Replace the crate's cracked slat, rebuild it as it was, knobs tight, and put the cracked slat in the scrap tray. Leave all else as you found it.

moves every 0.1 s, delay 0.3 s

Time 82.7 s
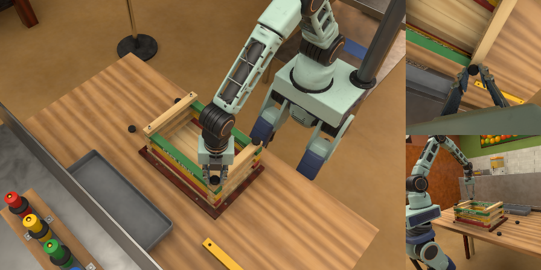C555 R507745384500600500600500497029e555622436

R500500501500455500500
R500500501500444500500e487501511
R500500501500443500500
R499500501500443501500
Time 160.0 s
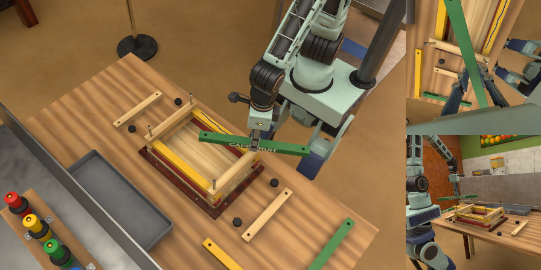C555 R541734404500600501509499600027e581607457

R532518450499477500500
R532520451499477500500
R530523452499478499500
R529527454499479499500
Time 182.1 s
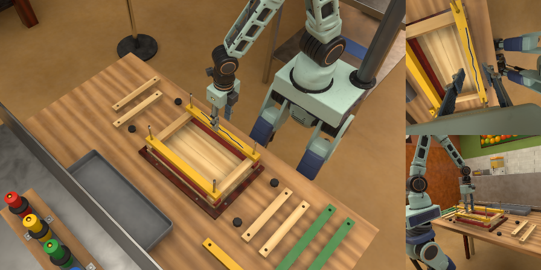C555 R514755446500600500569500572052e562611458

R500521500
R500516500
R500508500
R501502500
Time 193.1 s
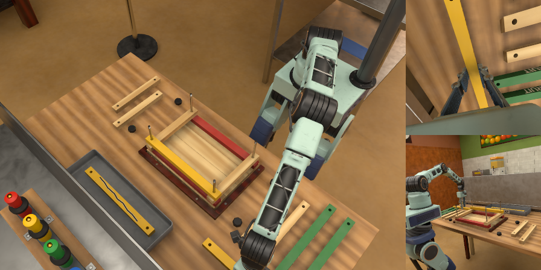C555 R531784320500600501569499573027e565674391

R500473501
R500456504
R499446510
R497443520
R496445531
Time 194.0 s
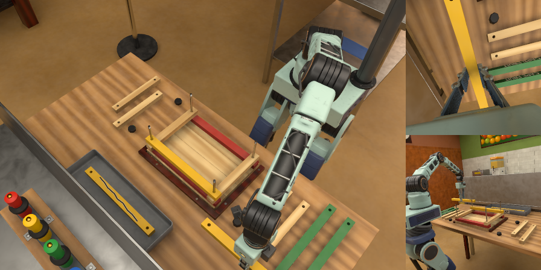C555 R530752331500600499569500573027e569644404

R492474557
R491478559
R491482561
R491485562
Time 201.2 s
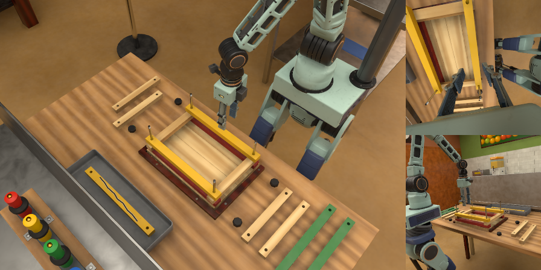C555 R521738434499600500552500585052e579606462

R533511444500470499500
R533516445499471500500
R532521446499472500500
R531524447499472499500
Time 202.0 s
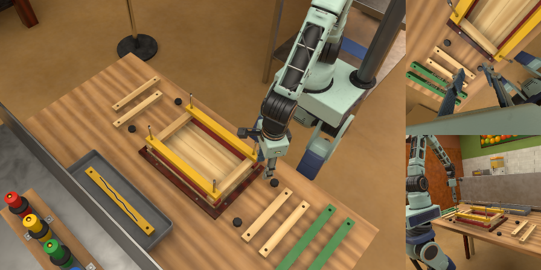C555 R548746388500600502471498596052e578614438

R523542461498479500500
R520544467499483500500
R511536479499489500500
R506526490
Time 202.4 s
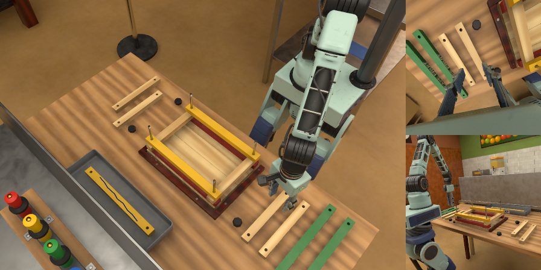C555 R559762368500600501438499579052e577626419

R501513497
R500505499499499499500
hold
hold
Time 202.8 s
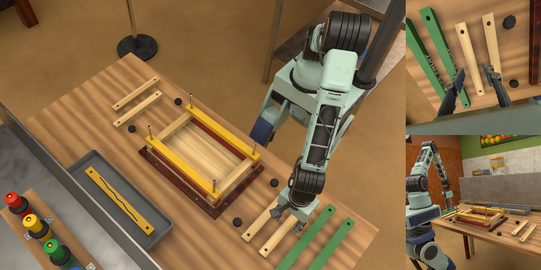C555 R564775361499600501428499570052e576634410

R500508500
R500516499
R500519499
R500516499
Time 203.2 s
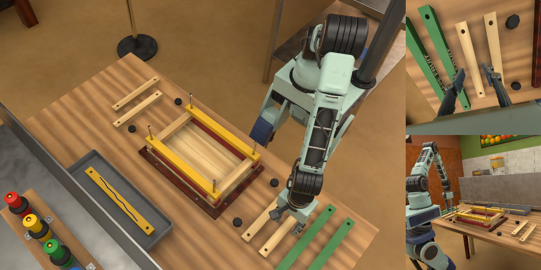C555 R564776360500600501428500569052e575635410

R500509501
R500503501
R500500500
R500500500500500500460
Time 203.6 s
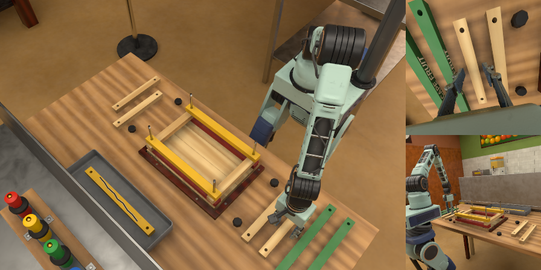C555 R564783360500600501428500569052e574639406

R500500500500500500460
R500500500500500500460
R500500500500500500460
hold
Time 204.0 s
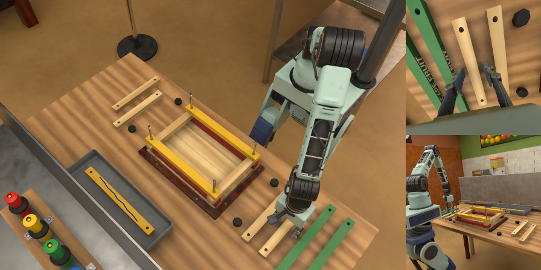C555 R564784360500600501428500569045e574639406

hold
hold
hold
R500489500
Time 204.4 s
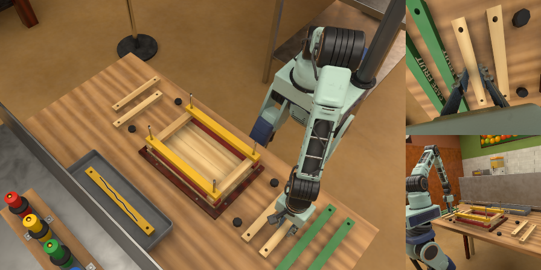C555 R564784360500600501428500569027e574639406

R499477501
R495466506
R489460512
R481457520
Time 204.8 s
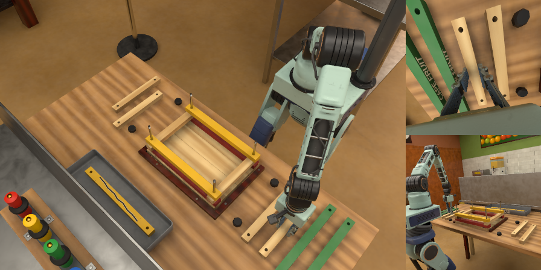C555 R564781360500600500428500569027e575636409

R473458527
R469461532
R467464534
R466466535
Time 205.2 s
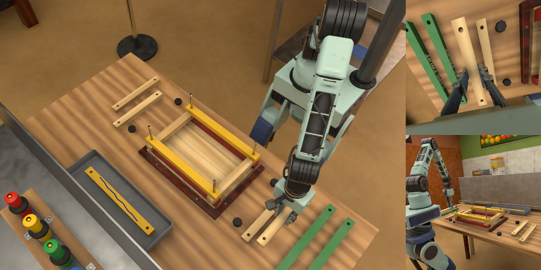C555 R558763367500600500428500569027e573624423

R466468535
R464470536
R464474537
R465480536
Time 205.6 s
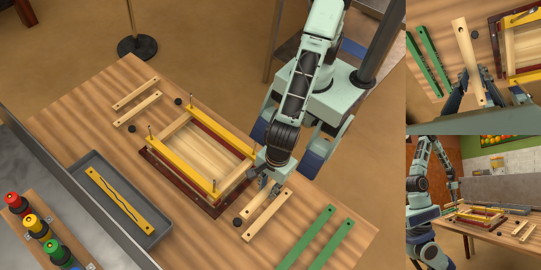C555 R544748381500600500428500569027e571615439

R469489533
R479500522
R488508511
R496508504
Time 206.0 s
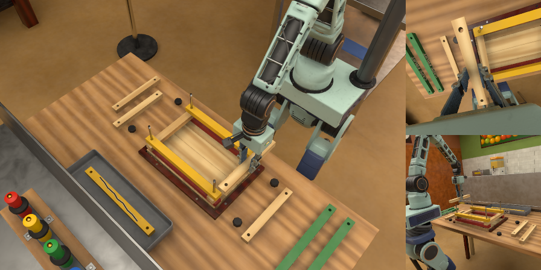C555 R529738397501600500428501569027e571611450

R499503501
hold
hold
hold
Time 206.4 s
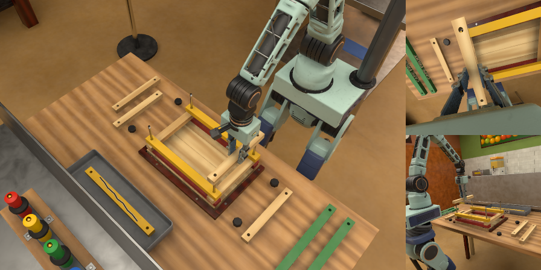C555 R524740402501600501428500569027e569611449

R500501500
R499503499
R499505499
R500506500
R500506500
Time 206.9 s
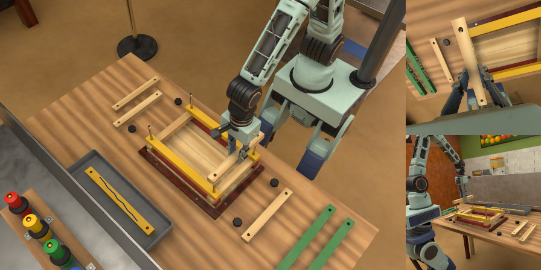C555 R524740402500600501428500569027e569612449

R500505500
R500505500
R500506500
R500506500
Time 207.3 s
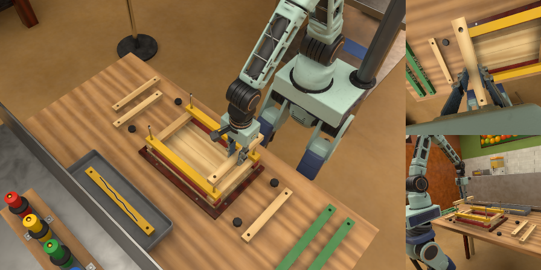C555 R524743401501600501428500569027e568612448

R500505500
hold
hold
R500500500
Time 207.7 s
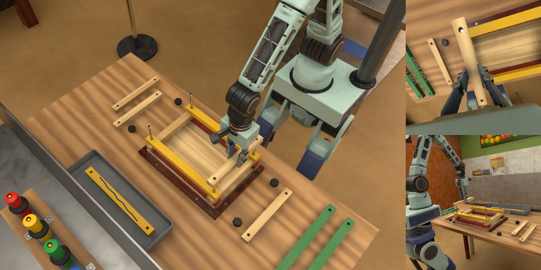C555 R524745401501600501428500569027e567613446

hold
R500501500
R500508500
R500516500
R500522500
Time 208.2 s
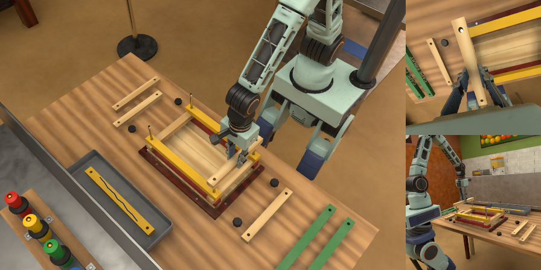C555 R524746401501600501428500569027e566613446

R500525500
R500524500
R500519500
R500513500
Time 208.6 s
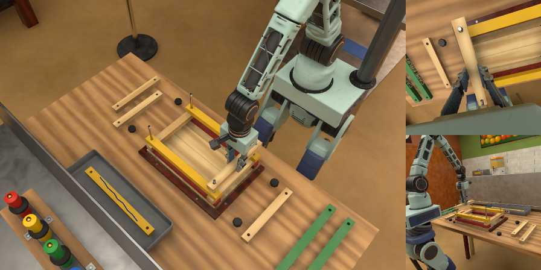C555 R524755401501600501428500569027e562616441

R500509500
R500504500
hold
hold
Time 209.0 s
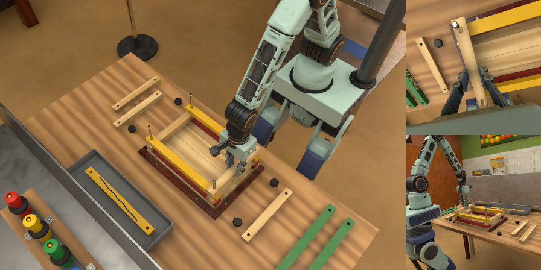C555 R524761401500600501428500569027e559619438

R500500500500500500525
hold
hold
hold
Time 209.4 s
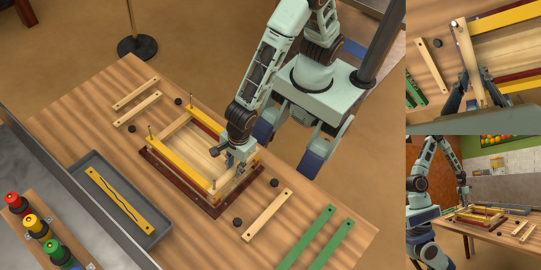C555 R524762401500600501428500569029e559619438

hold
hold
R500499500
R500490500
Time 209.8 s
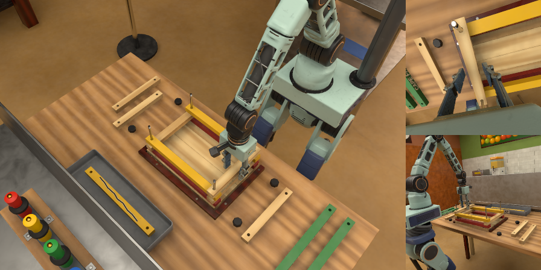C555 R524762401500600500428500569052e559619438

R499480501
R495477506
R489480513
R478485524
R467489535
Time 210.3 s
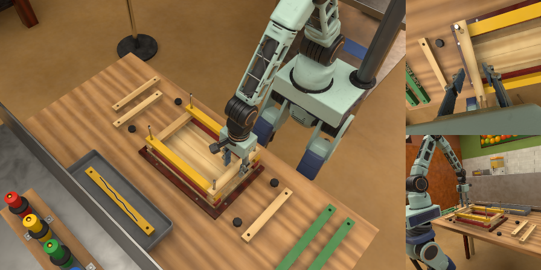C555 R523755402500600500428500569052e562616442

R462493542
R460495543
R460497544
R459499545
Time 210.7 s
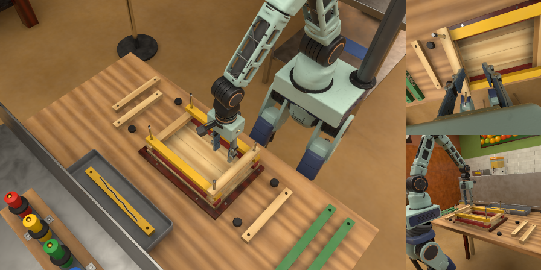C555 R511750416501600500428500569052e559614450

R458500545
R459501544
R459502544
R460503544
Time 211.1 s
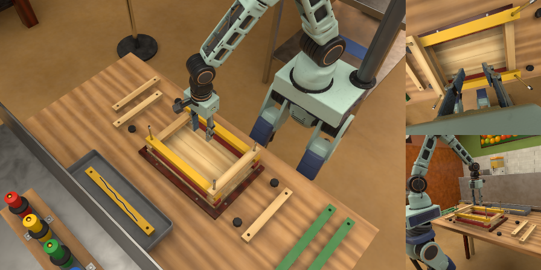C555 R493749435501600500428501569052e551616456

R460504544
R459505545
R459506544
R460507543
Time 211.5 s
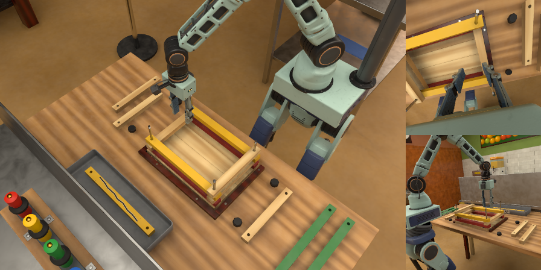C555 R476750455501600500428501569052e540622463

R460509543
R459511544
R460513544
R461515543
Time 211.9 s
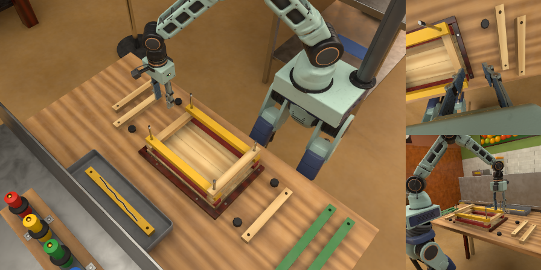C555 R458753474501600500428501569052e528631470

R462519542
R463523539
R467529535
R473533529
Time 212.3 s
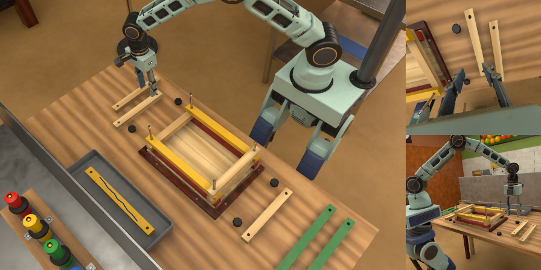C555 R441760493502600500428501569052e516646480

R483531518
R492523508
R497512502
hold
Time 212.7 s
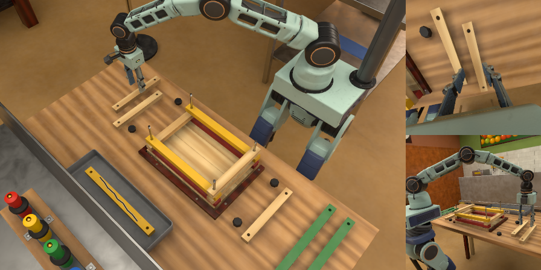C555 R430773505502600500428502569052e507666488

hold
hold
R500508500
R500516501500501500500
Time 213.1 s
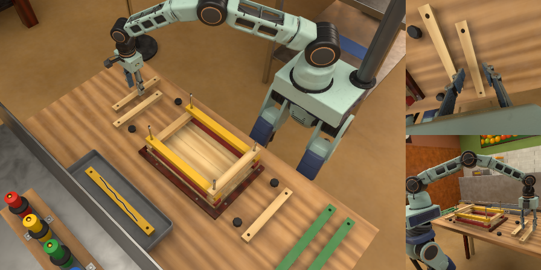C555 R429776506501600500428501569052e506668488

R500519501
R500515501
R501510500
hold
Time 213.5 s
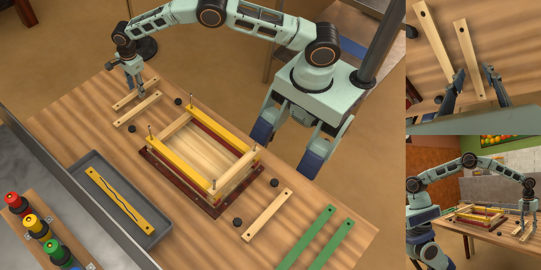C555 R429781506501600500428501570052e505671489

hold
R500499500500500500460
R500500500500500500460
R500500500500500500460
